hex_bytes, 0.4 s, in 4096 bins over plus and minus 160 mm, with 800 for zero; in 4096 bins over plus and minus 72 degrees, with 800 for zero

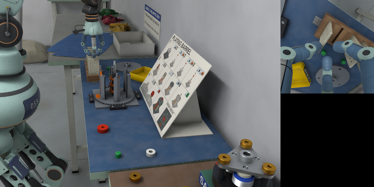R -201 426 1325, 1 100 0, -22 0 98, 22, tips 0 -19 147, 17 10 147, -16 9 147. Base. Camera 556, 1 43 90, 100 -3 0

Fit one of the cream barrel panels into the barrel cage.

8177DC8C580180180FD87800800800800800800800800800800800800
